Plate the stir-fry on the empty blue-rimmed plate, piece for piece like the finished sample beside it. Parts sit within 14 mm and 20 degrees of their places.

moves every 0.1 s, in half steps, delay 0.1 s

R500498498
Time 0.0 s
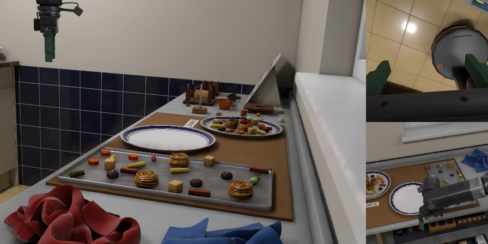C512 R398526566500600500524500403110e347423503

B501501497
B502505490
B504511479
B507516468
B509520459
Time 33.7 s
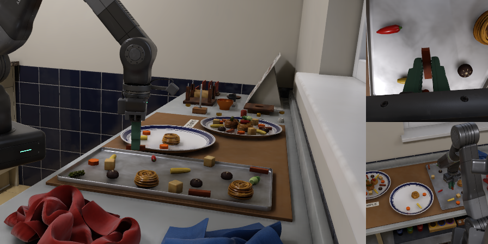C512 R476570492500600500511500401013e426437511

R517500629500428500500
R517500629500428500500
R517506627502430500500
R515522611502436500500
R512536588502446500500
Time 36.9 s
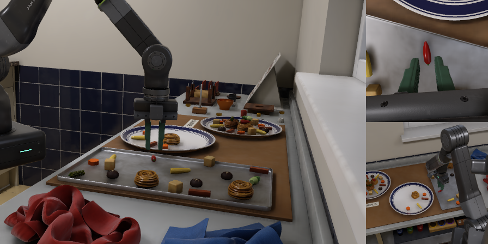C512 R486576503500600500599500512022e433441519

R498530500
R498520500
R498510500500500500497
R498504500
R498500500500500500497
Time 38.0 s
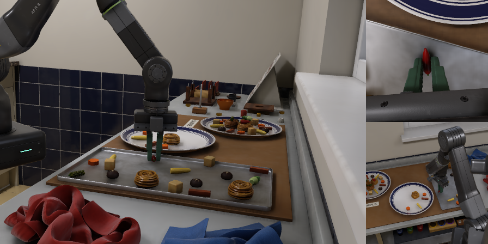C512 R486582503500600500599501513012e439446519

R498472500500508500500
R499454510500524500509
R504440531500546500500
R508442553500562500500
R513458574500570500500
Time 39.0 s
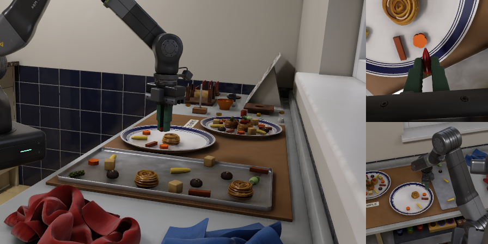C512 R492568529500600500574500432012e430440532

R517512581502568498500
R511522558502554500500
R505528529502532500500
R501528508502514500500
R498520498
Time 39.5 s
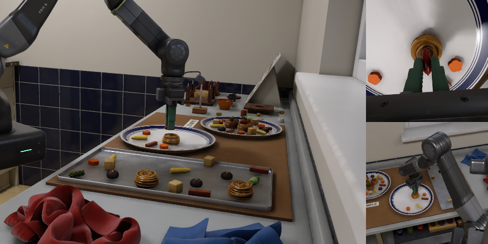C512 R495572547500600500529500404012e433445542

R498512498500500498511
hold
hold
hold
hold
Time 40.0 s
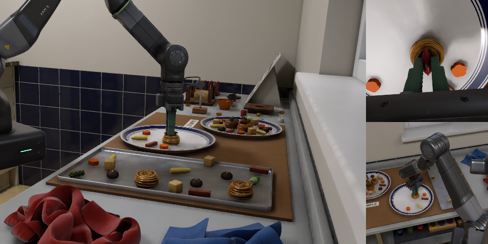C512 R496576547501600500527500404012e435446542

hold
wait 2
R498480496
R499462488
R501462454
R506474418500502502500
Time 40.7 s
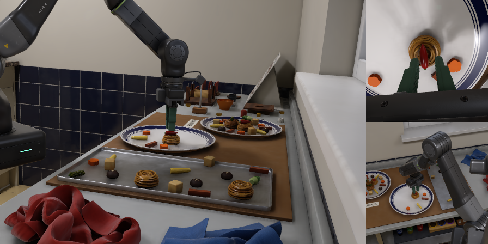C512 R496570545501600500528500404023e433444541

R511486393
R512496383
R512500379
R512498379
R512498379498502500500
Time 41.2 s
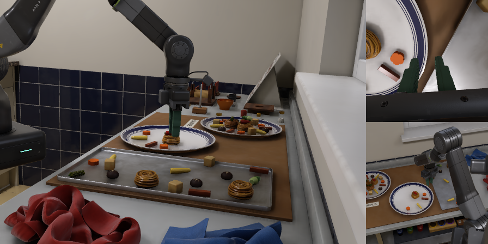C512 R499568515500600501527501404023e435443526

R510498380
R509500386
R510502396
R505514424
R501520456498502500500
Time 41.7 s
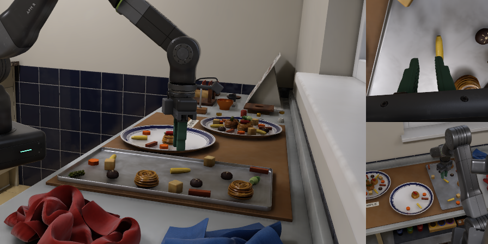C512 R503569485500600500526500403023e439446510

R500514482
hold
hold
hold
R498514500
R498528502502498500500
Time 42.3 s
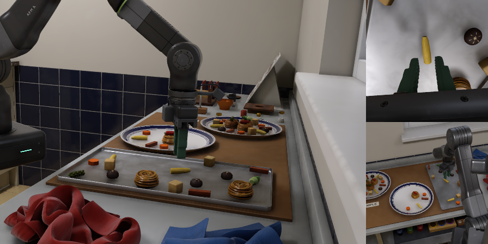C512 R503572481500600499525500403023e441449507

R498538502
R498538500500500498497
R498530500500500498496
R498518500
R498508500500500500497
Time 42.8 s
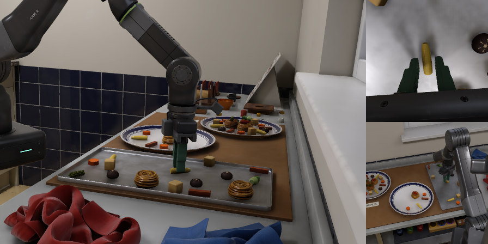C512 R503581482500600500526500403019e446453506

R498504500
R498502500500500500497
hold
hold
R496480500500502500500
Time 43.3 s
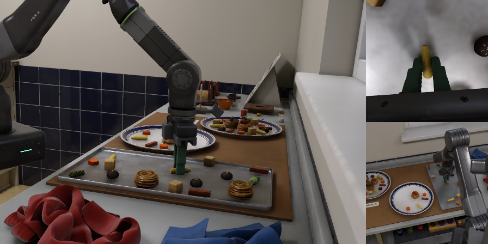C512 R503582482500600500526500403014e447454506

R497458506500508500500
R501440528500526498500
R504434555500544500500
R506446587500554500500
R507466610500560500500
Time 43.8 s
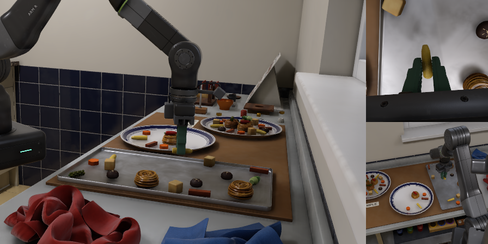C512 R504571488500600500508500400014e441448510

R508484620500562500500
R510494622500562500500
R510498622502562500500
R508500620502562500500
R507510610500560500500
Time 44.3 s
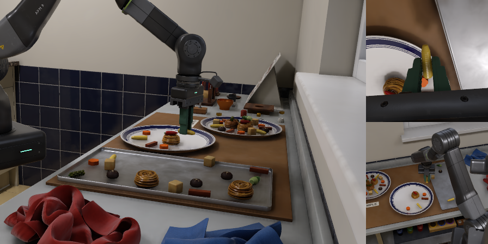C512 R507567523500600500448500415014e438446527

R507524593500554500500
R503540557502534498500
R500550520502514498500
R498548500
R500538498
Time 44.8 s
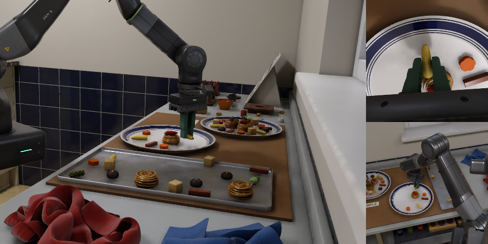C512 R508575539500600500423500436014e442452538

R498526498
R498516498500500500510
hold
hold
R498500500
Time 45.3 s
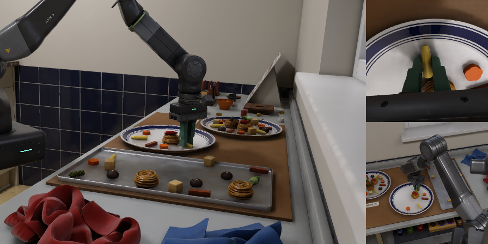C512 R509582539500600500423500436014e445455539

hold
hold
hold
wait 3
R498480500
R498458498
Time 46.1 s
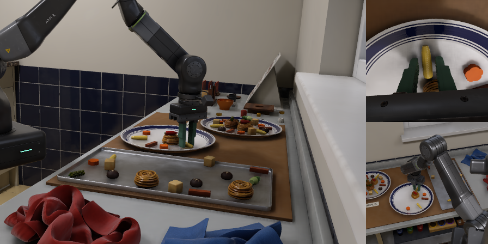C512 R509582539500600500423500436024e445455539

R499440490500496498500
R505434476500492498508
R519452444500484500500
R533476409500476500500
R539494390500472500500
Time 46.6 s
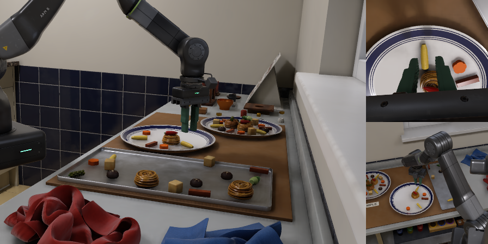C512 R510569535501600500426501433024e441449534

R537498388500472500500
R534500395500474500500
R533502405498476500500
R522514432498480500500
R513520459500486500500
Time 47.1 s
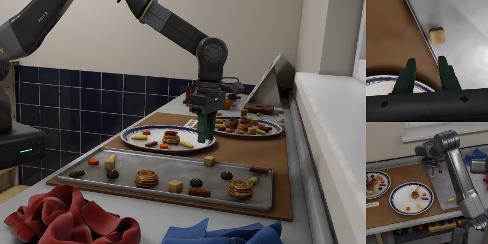C512 R521569505500600500447500415032e448455519

R504514482
hold
hold
hold
R498512500
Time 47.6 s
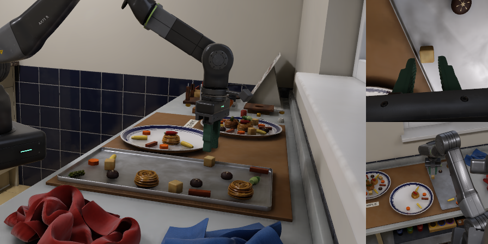C512 R523572499500600500452500412032e450458516

R498524500498500498500
R498532500
R498530500500500500497
R496524500500500500496
R498516500
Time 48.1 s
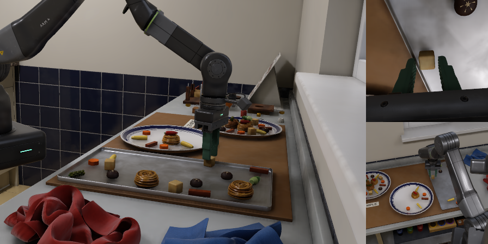C512 R523578499500600500452500412032e453461516

R498508500
R498504500500502500497
hold
R496498500500500500497
hold
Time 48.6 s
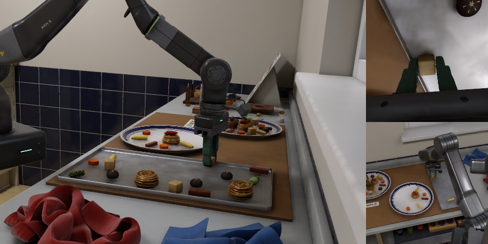C512 R523581499500600500451500413025e454462516

R498498500
R498494500500500500497
R498478502500496500500
R493458507500490500500
R476446531500474500500
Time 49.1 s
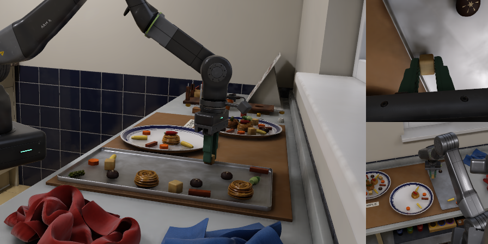C512 R523579499500600500453500412021e453462516

R459444560500456500500
R444460586500446500500
R434482599500440500500
R429496604500440500500
R434502599502444500500
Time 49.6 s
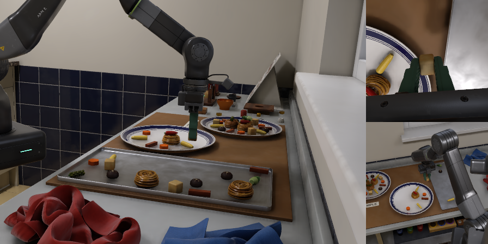C512 R512569517500600499491500400021e442449526

R451522573502456500500
R469540543500470500500
R486546518500484502500
R495538505
R498528500
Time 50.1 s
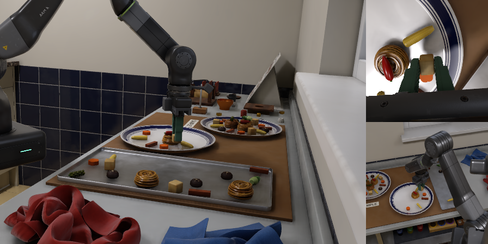C512 R501577534500600500527500404021e439448535

R496516500500500500513
R498508500
R498502500
hold
hold
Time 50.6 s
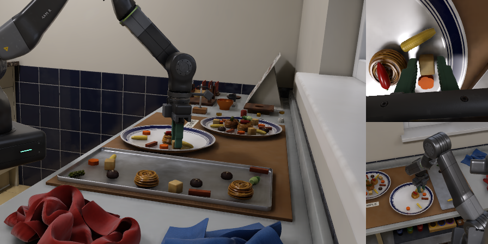C512 R501581534500600500527500404034e442451536

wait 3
R498478500
R496460496500502498503
R485446476500512498500
R469446452502522500500
R455460424502528500500
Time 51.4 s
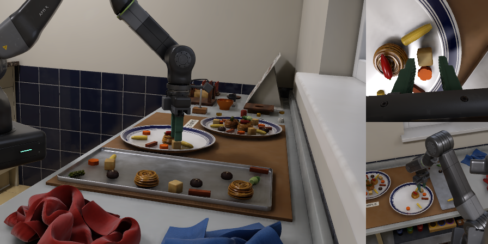C512 R500574532500600500524500403034e437446534

R445480405500532500500
R439494398500534500500
R437498398500534500500
R438500396500534500500
R438500396498532500500
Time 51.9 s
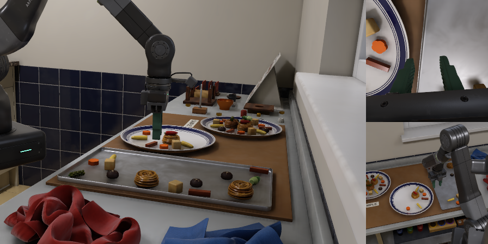C512 R486568507501600501494501400037e428438520

R438500396498532502500
R439498398500534502500
R441500402500532500500
R446504411498528500500
R461514437498522500500
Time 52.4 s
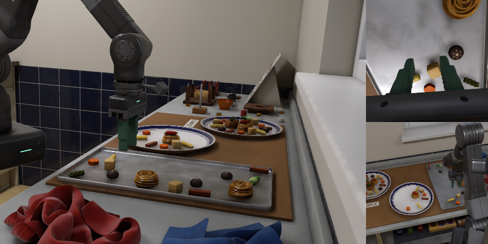C512 R470569480501600501464501407037e422435506

R478520463500516500500
R490516485
hold
hold
hold
